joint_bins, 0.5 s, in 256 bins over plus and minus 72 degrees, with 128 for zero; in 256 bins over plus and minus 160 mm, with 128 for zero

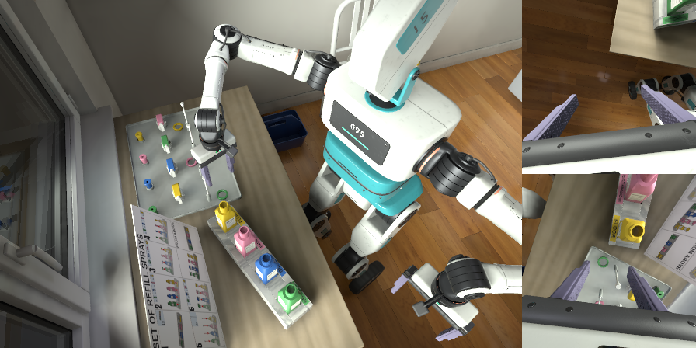R joints 111 51 -109 104 -78 84 139, 456 -252 212, 0 0 -100, 100 3 0, 76. L joints 114 94 -96 126 -80 106 -147, 300 410 253, 0 0 -100, 0 -100 0, 128. Torso joints 345. Base. Camera 717 356 1168, -32 -46 -83, -80 60 -2

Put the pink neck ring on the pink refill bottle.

131 157 127 125 121 137 105 151 128 128 128 128 128 128 128 255 128 128 128 128
